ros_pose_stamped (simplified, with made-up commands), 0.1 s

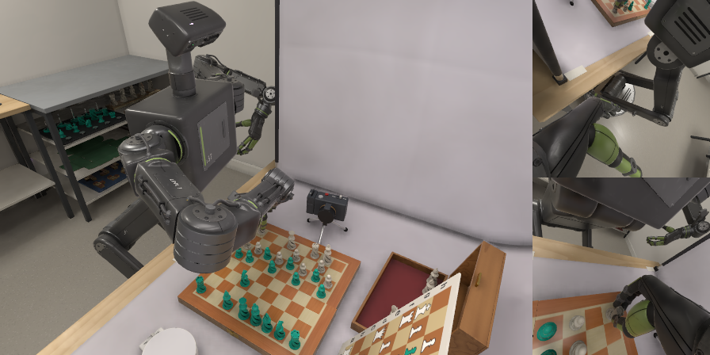R 247 -49 813, 1 0 -100, -61 79 0, 11, tips 15 32 124, 24 57 126, 6 60 125, -10 42 57, -22 41 52. L -15 347 855, -85 -20 -48, -49 63 60, 96, tips 15 12 123, 21 -106 124, 4 -106 125, -13 -107 122, -28 -104 102. Base. Camera 527 -740 1453, -30 78 -55, 94 35 -1
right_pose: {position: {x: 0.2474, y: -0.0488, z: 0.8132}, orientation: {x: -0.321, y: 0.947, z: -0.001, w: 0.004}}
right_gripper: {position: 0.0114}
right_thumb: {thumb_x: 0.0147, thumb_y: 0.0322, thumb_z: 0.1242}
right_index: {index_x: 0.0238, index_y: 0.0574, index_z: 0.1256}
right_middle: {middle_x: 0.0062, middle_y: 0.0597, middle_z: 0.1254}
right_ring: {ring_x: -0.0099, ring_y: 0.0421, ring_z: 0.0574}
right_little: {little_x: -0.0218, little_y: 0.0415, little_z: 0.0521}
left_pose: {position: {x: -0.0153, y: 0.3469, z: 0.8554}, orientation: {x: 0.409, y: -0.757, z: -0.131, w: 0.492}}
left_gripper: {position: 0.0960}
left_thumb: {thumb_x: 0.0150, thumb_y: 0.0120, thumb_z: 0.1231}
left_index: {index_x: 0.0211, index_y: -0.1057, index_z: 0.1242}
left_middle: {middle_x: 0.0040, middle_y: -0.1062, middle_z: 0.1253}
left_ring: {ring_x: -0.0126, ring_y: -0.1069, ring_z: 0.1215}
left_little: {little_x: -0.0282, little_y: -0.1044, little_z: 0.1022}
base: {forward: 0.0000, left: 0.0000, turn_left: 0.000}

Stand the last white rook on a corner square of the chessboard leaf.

right_pose: {position: {x: 0.2478, y: -0.0484, z: 0.8114}, orientation: {x: -0.320, y: 0.947, z: -0.001, w: 0.004}}
right_gripper: {position: 0.0092}
right_thumb: {thumb_x: 0.0146, thumb_y: 0.0327, thumb_z: 0.1243}
right_ring: {ring_x: -0.0100, ring_y: 0.0420, ring_z: 0.0577}
right_little: {little_x: -0.0215, little_y: 0.0415, little_z: 0.0521}
left_pose: {position: {x: -0.0153, y: 0.3468, z: 0.8554}, orientation: {x: 0.408, y: -0.757, z: -0.131, w: 0.493}}
base: {forward: -0.0001, left: 0.0000, turn_left: 0.000}
